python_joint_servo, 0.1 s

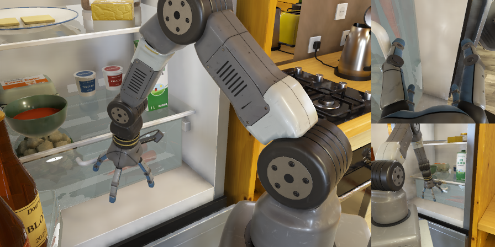R joints 28 40 107 -20 17 -99, 401 -223 953, 20 -22 -95, 2 98 -22, 126, tips 0 -73 123, 72 0 123, 0 72 123, -72 0 123. Torso joints 324. Camera 103 452 1477, 18 -87 -46, -98 -20 1
arm.servo_j([0.480, 0.705, 1.874, -0.358, 0.293, -1.722])
arm.gripper.move(0.126)
arm.move_thumb(0.000, -0.073, 0.123)
arm.move_index(0.072, 0.000, 0.123)
arm.move_middle(0.000, 0.072, 0.123)
arm.move_ring(-0.072, 0.000, 0.123)
torso.move(0.324)

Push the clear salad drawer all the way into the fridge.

arm.servo_j([0.487, 0.724, 1.832, -0.328, 0.309, -1.754])
arm.move_ring(-0.075, 0.000, 0.123)
